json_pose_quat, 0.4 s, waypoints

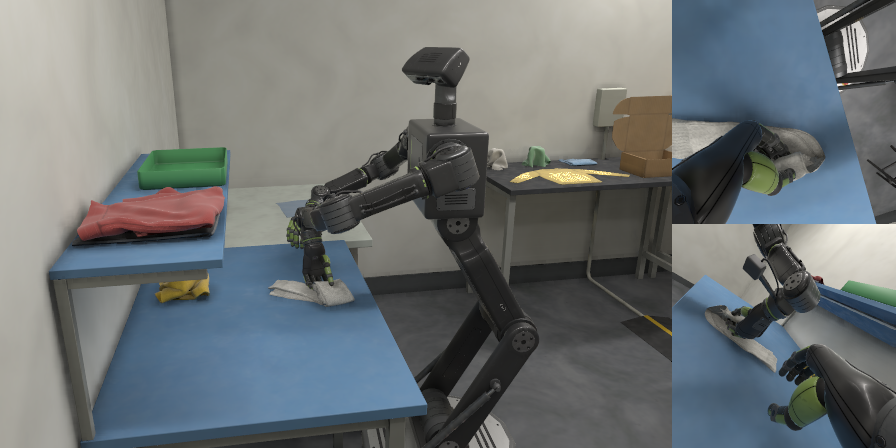R 433 -180 892, 21 44 -87, 36 80 49, 42, tips 15 18 125, 21 75 125, 4 76 125, -13 76 122, -28 78 110. L 361 73 861, -29 88 -38, -12 36 93, 10, tips 15 -34 125, 21 -59 126, 4 -60 125, -13 -57 122, -29 -60 109. Base. Camera 446 1651 1574, -6 -95 -31, -100 7 -1
{"right": {"position": [0.433, -0.180, 0.892], "rotation": [0.059, 0.204, 0.946, 0.245], "gripper": 0.042, "thumb": [0.015, 0.018, 0.125], "index": [0.021, 0.075, 0.125], "middle": [0.004, 0.076, 0.125], "ring": [-0.013, 0.076, 0.122], "little": [-0.028, 0.078, 0.110]}, "left": {"position": [0.361, 0.073, 0.861], "rotation": [0.090, 0.133, -0.819, -0.551], "gripper": 0.010, "thumb": [0.015, -0.034, 0.125], "index": [0.021, -0.059, 0.126], "middle": [0.004, -0.060, 0.125], "ring": [-0.013, -0.057, 0.122], "little": [-0.029, -0.060, 0.109]}, "base": [0.000, 0.000, 0.000]}

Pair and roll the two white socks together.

{"right": {"position": [0.433, -0.181, 0.891], "middle": [0.004, 0.075, 0.125], "ring": [-0.013, 0.077, 0.122]}, "left": {"position": [0.361, 0.076, 0.866], "rotation": [0.089, 0.133, -0.820, -0.550], "gripper": 0.026, "thumb": [0.015, -0.027, 0.124], "index": [0.021, -0.067, 0.125], "middle": [0.004, -0.068, 0.125], "ring": [-0.013, -0.067, 0.122], "little": [-0.027, -0.069, 0.109]}}
